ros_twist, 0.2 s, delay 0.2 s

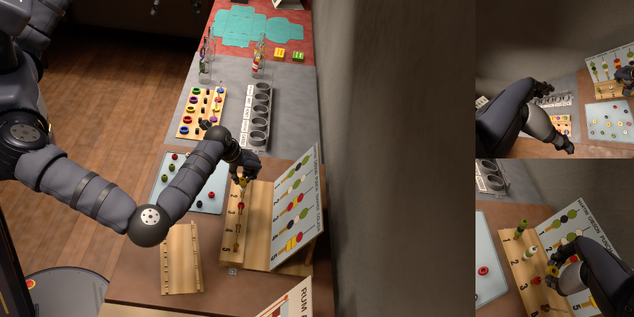R 636 -186 1028, 0 0 -100, 98 21 0, 15, tips 15 31 124, 23 60 125, 6 63 125, -11 42 56, -22 42 51. L 491 53 1453, 0 0 -100, -100 0 0, 96, tips 15 12 123, 21 -106 124, 4 -106 125, -13 -107 122, -28 -104 102. Base. Camera 195 -1145 1977, 31 71 -64, 94 -33 9

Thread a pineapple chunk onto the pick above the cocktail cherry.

right_twist: {linear: {x: 0.000, y: 0.000, z: 0.000}, angular: {x: 0.00, y: 0.00, z: 0.00}}
right_gripper: {position: 0.000}
right_thumb: {thumb_x: 0.000, thumb_y: 0.000, thumb_z: 0.000}
right_index: {index_x: 0.000, index_y: 0.000, index_z: 0.000}
right_middle: {middle_x: 0.000, middle_y: 0.000, middle_z: 0.000}
right_ring: {ring_x: 0.000, ring_y: 0.000, ring_z: 0.000}
right_little: {little_x: 0.000, little_y: 0.000, little_z: 0.000}
left_twist: {linear: {x: 0.000, y: 0.000, z: 0.000}, angular: {x: 0.00, y: 0.00, z: 0.00}}
left_gripper: {position: 0.096}
left_thumb: {thumb_x: 0.000, thumb_y: 0.000, thumb_z: 0.000}
left_index: {index_x: 0.000, index_y: 0.000, index_z: 0.000}
left_middle: {middle_x: 0.000, middle_y: 0.000, middle_z: 0.000}
left_ring: {ring_x: 0.000, ring_y: 0.000, ring_z: 0.000}
left_little: {little_x: 0.000, little_y: 0.000, little_z: 0.000}
cmd_vel: {linear: {x: 0.000, y: 0.000}, angular: {z: 0.00}}
